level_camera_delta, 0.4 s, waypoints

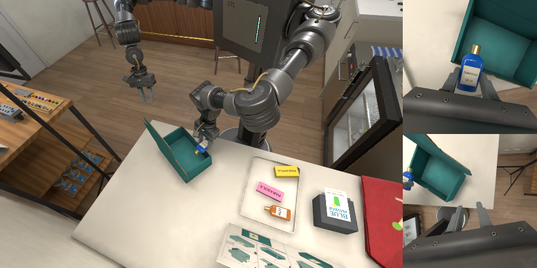R -306 604 668, 4 95 -29, -99 8 13, 30. L -43 732 483, -14 98 -15, -71 0 71, 45. Base. Camera 852, -7 80 59, 100 8 0

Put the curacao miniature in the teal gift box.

R500500500 L388501540500513501498 B500500500
